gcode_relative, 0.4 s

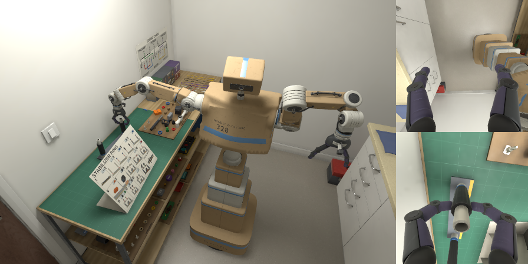R 33 -810 107, 1 1 -100, -6 100 1, 29, tips 0 -24 129, 0 22 130. L 222 454 385, 0 0 -100, 0 -100 0, 126, tips 0 75 146, 0 -74 147. Base. Camera 1103 130 1164, -72 -25 -65, -33 94 1

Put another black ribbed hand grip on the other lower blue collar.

T1 G91 G1 X-0.4 Y0.0 Z-0.2 A0.0 B0.0 C0.0 S33.3
T1 M100 (thumb) 0.0 -10.1 2.8
T1 M100 (index) 0.0 14.3 4.4
